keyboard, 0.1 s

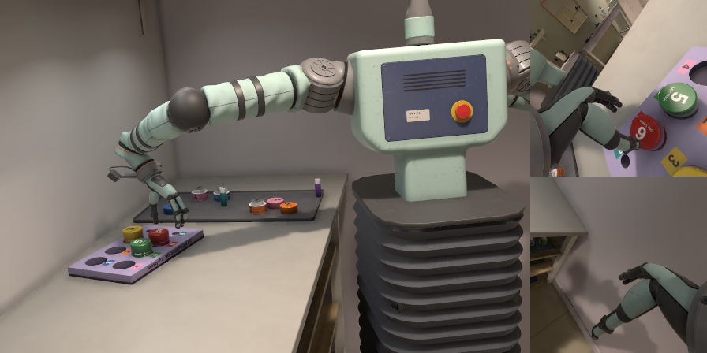R 458 380 1793, 0 100 -1, -7 1 100, 81, tips 13 -10 103, 18 89 104, 3 90 105. L -274 469 1441, -1 100 -1, -86 -1 51, 60, tips 13 -3 104, 20 -75 105, 5 -76 105. Base. Camera 544, -2 25 97, 100 8 0

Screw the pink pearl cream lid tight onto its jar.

L> d17 f1 w17 q7 x1
